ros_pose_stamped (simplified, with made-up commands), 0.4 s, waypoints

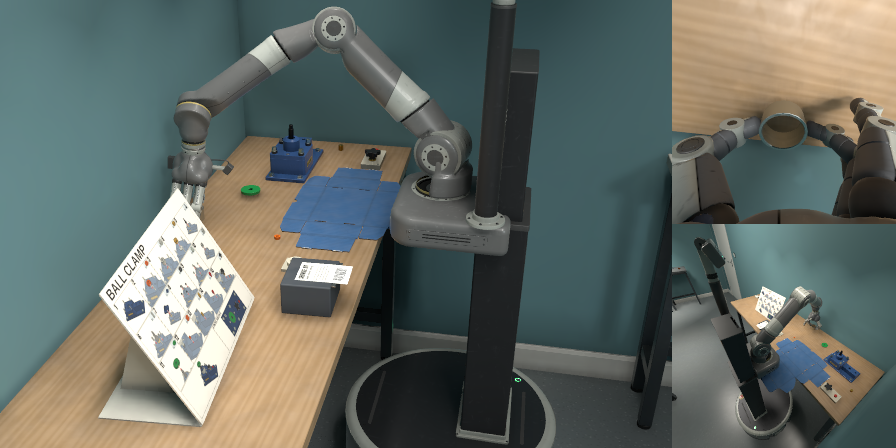R 690 104 41, 10 1 -99, -11 99 0, 53, tips 0 -40 165, 30 95 176, 0 36 165, -30 94 176. Base. Camera -110 1823 953, 21 -87 -45, -97 -23 -1
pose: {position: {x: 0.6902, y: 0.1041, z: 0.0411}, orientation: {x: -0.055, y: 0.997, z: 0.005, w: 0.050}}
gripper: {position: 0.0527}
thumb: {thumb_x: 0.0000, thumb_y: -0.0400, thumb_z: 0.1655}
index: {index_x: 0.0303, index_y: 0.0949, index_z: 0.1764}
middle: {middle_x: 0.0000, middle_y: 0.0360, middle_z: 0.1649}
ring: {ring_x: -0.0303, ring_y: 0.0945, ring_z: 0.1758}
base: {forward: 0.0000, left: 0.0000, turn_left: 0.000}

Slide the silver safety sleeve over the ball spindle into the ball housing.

pose: {position: {x: 0.6903, y: 0.1034, z: 0.0505}, orientation: {x: -0.054, y: 0.997, z: 0.004, w: 0.050}}
gripper: {position: 0.0381}
thumb: {thumb_x: 0.0000, thumb_y: -0.0297, thumb_z: 0.1624}
index: {index_x: 0.0303, index_y: 0.0944, index_z: 0.1768}
middle: {middle_x: 0.0000, middle_y: 0.0215, middle_z: 0.1604}
base: {forward: 0.0001, left: 0.0000, turn_left: 0.000}
